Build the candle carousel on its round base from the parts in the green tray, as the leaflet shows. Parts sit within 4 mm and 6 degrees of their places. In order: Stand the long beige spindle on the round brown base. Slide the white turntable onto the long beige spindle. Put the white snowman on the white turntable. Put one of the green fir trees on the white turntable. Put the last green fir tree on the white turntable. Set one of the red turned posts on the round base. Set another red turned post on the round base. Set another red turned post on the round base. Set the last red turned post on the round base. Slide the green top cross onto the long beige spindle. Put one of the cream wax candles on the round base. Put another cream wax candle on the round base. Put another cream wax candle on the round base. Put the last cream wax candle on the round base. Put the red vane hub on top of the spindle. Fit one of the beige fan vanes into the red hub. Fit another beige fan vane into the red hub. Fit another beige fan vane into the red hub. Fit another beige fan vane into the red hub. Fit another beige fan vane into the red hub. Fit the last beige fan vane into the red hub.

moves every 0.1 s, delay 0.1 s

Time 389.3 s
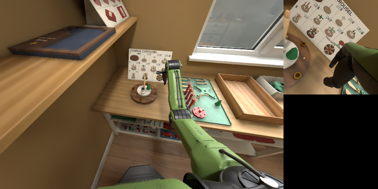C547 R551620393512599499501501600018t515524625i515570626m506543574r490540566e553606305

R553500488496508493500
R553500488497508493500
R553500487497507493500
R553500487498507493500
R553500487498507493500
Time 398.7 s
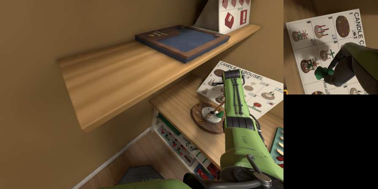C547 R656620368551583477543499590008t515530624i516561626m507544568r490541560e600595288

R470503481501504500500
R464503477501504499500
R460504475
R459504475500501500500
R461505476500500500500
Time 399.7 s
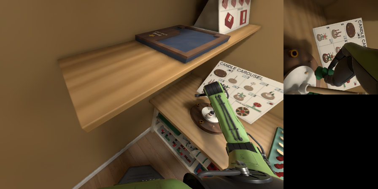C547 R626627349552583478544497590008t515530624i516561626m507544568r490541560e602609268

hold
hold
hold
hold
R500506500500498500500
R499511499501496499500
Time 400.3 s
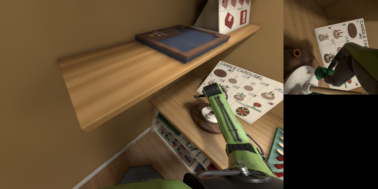C547 R626628349551583478543497590008t515530624i516561626m507544568r490541560e602609268

R499513498501496499500
R499511499501497499500
R499507500
R499503500500499500500
hold
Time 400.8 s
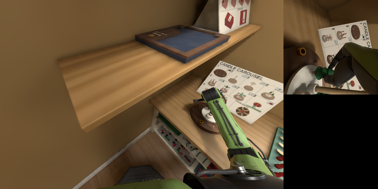C547 R626633349554582482538495592008t515530624i516561626m507544568r490541560e602610264

Rt501504499
hold
hold
hold
hold
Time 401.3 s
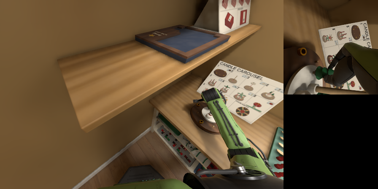C547 R625633349554582482538495592007t516530624i516561626m507544568r490541560e602610264

hold
R499499500
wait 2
R500500500
hold
R501500500500501500500
R502501500
R502503500
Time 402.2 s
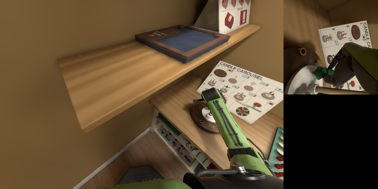C547 R626633349553583482539495592007t516530624i516561626m507544568r490541560e602610265

R501504499
R500504499501499500500
R499504500
hold
hold
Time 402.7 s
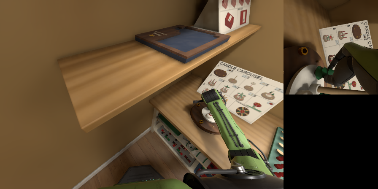C547 R626635349553583483538495592007t516530624i516561626m507544568r490541560e603611263

R500501500
hold
hold
hold
R499501500499499500500
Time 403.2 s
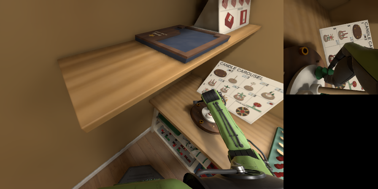C547 R626635349553583483538495592007t516530624i516561626m507544568r490541560e603611263

R499502500499498499500
R499502500499498499500
hold
hold
hold
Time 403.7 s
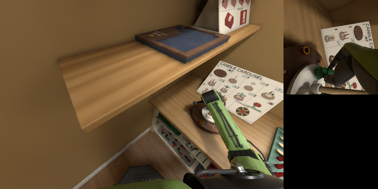C547 R626636349554582483536496593008t516529624i516561626m507544568r490541560e602611263

Rt500502499i500498499
Rt500499500i500499500
Rt500498500i500502500
Rt500497500i500503500
Rt500496500i500504500
Rt500494500i500508500m500500502r500500501
Rt500497500r500499503
Ri499504500m500501503r500499504
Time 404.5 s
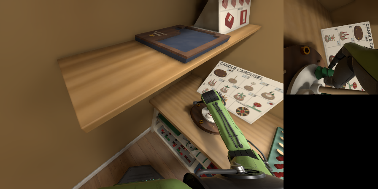C547 R626636349554582483536496593017t516524624i516567626m507544569r490541561e602611263

Rm500500504r500499504
Rm500500502
R496496501501500500500m500500502r500500502
R489489503501500501500m500500502
R483486503504501503500
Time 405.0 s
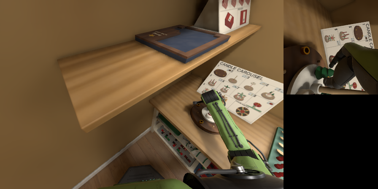C547 R625635349554582484536495593019t516523624i515570626m507544572r490540566e602611264

R480488503510503505500
R481491502515505507500t499500500
R481492502516506508500
R481493502515506509500
R481493503514507510500
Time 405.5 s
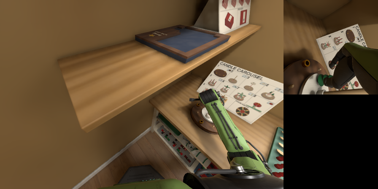C547 R614630351544590498544480588018t515523624i515570626m507544574r490540566e602612262

R481494503514507511500
R482494503513507511500
R482494502513507511500
R482494502512507511500
R482494502512507512500
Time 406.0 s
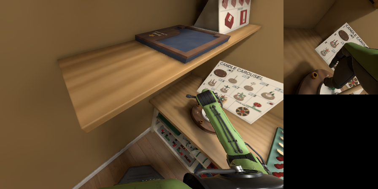C547 R604627353526595517559471575018t515523624i515570626m507544574r490540566e601614260

R483494503511508513500
R483494503511508513500
R482494503510508513500
R481495502510508513500
R481495503509508514500
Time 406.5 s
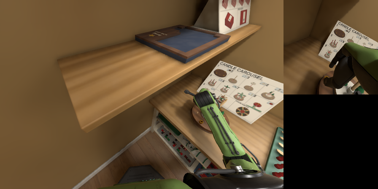C547 R594623355507594533576473560018t515523624i515570626m507544574r490540566e597617261

R481494503509508514500
R479494503508508514500
R478494503508507515500
R477494504507507515500
R477494505506507515500
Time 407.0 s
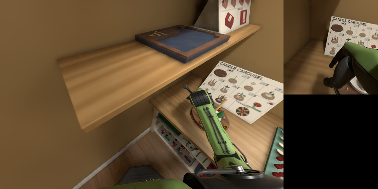C547 R583620357489587548589487545018t515523624i515570626m507544574r490540566e590621264

R477494504505506514500
R482495503504504510500
hold
R498499501501500501500
hold
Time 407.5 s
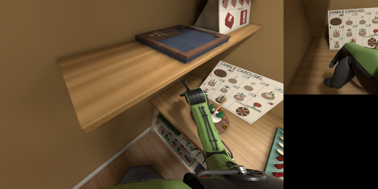C547 R575618359478581554593500537018t515523624i515570626m507544574r490540566e584623267

hold
B499500497
B495500489
B490500477
B485500464
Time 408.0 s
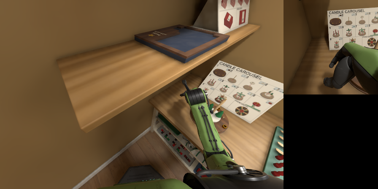C547 R575618359478581554593500538018t515523624i515570626m507544574r490540566e585623265

R501499497 B481501452
B476501442
B473502435
B470502428
R500499499 B468502424
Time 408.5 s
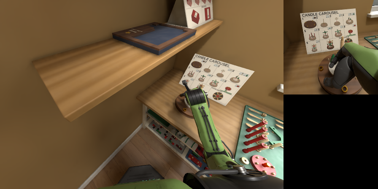C547 R575618359478581555593500537018t515523624i515570626m507544574r490540566e586623263

B467502422
B466503420
B467503421
B469502426
R500500500 B471502433
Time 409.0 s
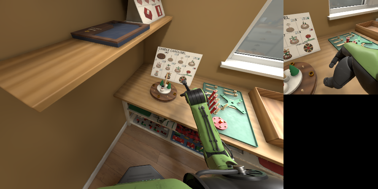C547 R574618359478581555593500537018t515523624i515570626m507544574r490540566e585623264

B474502438
R500500500 B478501447
B482501459
B487501470
R499500502 B492501481
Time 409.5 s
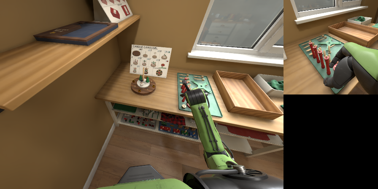C547 R575618359478581555593500537018t515523624i515570626m507544574r490540566e585623266

hold
R499500502
hold
R499500500
R500500499
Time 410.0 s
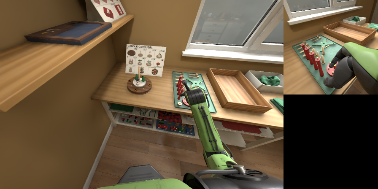C547 R574618359478581555593500538018t515523624i515570626m507544574r490540566e584623267

hold
hold
R503501511 B500500500
R508501522
R512502532
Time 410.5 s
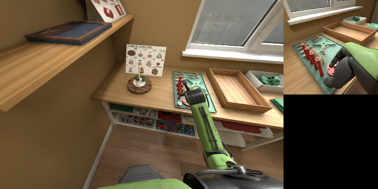C547 R575618362478581555593500538018t515523624i515570626m507544574r490540566e583623270

R514503538
R515502540
R514502538
R511506527500499500500
R507509516
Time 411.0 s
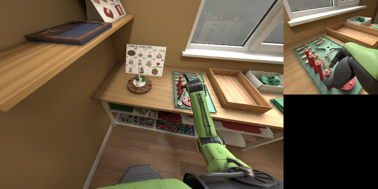C547 R582619381477581554593500538018t515523624i515570626m507544574r490540566e579618282

R504507506
hold
R500500500
hold
hold
hold
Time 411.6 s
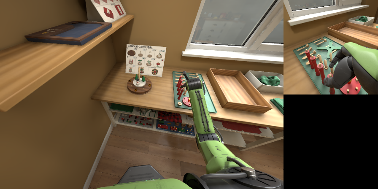C547 R583622384477581554592500539018t515523624i515570626m507544574r490540566e579618282

R501511498500499500500
R502522497
R502527498500498500500
R501523500501498500500
R499515500
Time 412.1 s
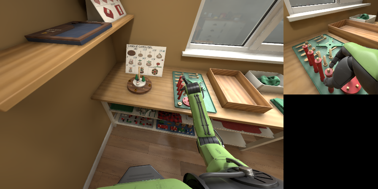C547 R584632383476581554591500541018t515523624i515570626m507544574r490540566e579621278

R499505500
hold
hold
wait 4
R501508500500499500500
R501514500t500504500i500494499
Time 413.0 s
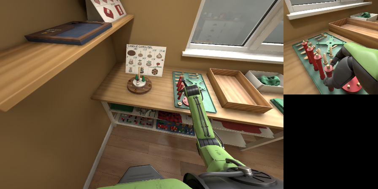C547 R584634383476581554591500541018t515523624i515570626m507544574r490540566e579621277

R500512499500499500500t500505500i500493499
Ri500494500
Rt500504500i500496500
Rt500504500i500496500
Rt500504500i501495500
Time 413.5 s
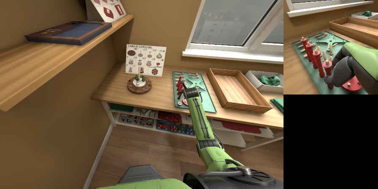C547 R584637383475581554591500542008t515530624i515562625m507544574r490540566e579622276

Rt500504500i500495500
Rt500504500i501495500
Rt500503499i500497499
Rt501505498i501495498m500500497r500500497
hold
Rt500508498i501493498m500500497r500500497
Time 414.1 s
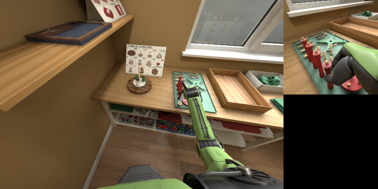C547 R584637383475581554591500542005t515532624i516559625m507544573r490540565e579622276

Rm500500497r500500497
Rm500500497
hold
R500499500t501507499m500500497r500501498
R500493500
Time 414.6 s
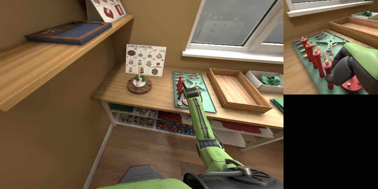C547 R584637383475581554591500542004t515532624i516559626m507544568r490541561e579622276

R499486501500501500500
R497477502
R493472505
R480477514500495500500
R468487524500490500500
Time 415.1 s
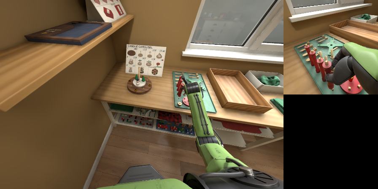C547 R580626386474581554590500543004t515532625i516559626m507544567r490541559e576620282

R461493529500487500500
R460494530500487500500
R460494530500488500500
R460494529500488500500
R461494529501489500500
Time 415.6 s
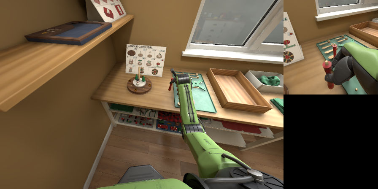C547 R559623401464581546578500562004t515532625i516559626m507544567r490541559e561615295

R463494527501490500500
R470495522500492500500
R477497516500494500500
R487498508
hold
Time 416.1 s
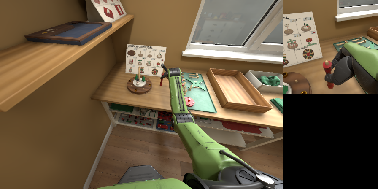C547 R545621411458581541569500572004t515532625i516559626m507544567r490541559e552609303

R500499500
hold
B501500501
B510500507
B525500519
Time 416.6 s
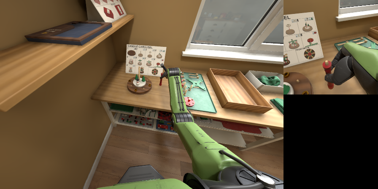C547 R545621411458581542570499572004t515532625i516559626m507544567r490541559e551609304

R499502503 B539501530
R497505506 B545501535
B544501533
B533501525
R501497496 B516500513
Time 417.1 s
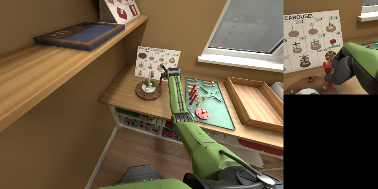C548 R544622411458581541569500572004t515532625i516559626m507544567r490541559e551608302

R502497496
R502496495
hold
R499502502500500500500
hold
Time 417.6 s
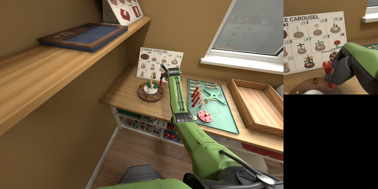C547 R545621411458581541570499572004t515532625i516559626m507544567r490541559e552609303

hold
hold
R499505500500500501500
R497511501499501502500
R498513500
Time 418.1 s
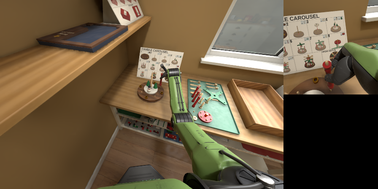C547 R544623411457580541570501571004t515532625i516559626m507544567r490541559e551609303

R499510500
R500506500
hold
hold
hold
R501500500499501501500
